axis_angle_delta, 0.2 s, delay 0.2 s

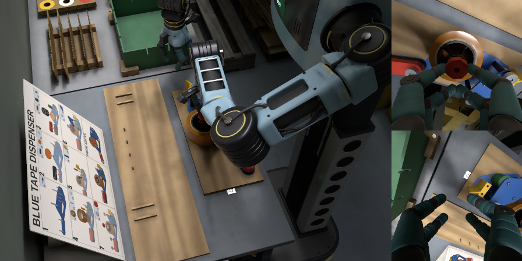R 334 -241 131, 0 0 -100, -50 87 0, 32, tips 19 -24 131, 19 24 131, -19 23 131, -19 -23 131. L 288 -48 101, -7 -3 -100, 34 -94 1, 27, tips 19 22 130, 19 -22 131, -19 -7 126, -19 5 125. Base. Camera 525 728 1063, -15 -59 -79, -97 26 -1

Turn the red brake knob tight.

right position: 0.0 0.0 0.0; gripper: 3.1; thumb: 0.0 0.0 0.0; index: 0.0 0.0 0.0; middle: 0.0 0.0 0.0; ring: 0.0 0.0 0.0
left position: 0.3 1.7 -0.1; rotation: 0.01 0.00 -1.00 58.8; gripper: 1.3; thumb: 0.0 -1.6 -0.5; index: 0.0 2.5 -1.0; middle: 0.0 0.7 -0.4; ring: 0.0 -0.7 -0.3
base: 0.0 0.0 0.0
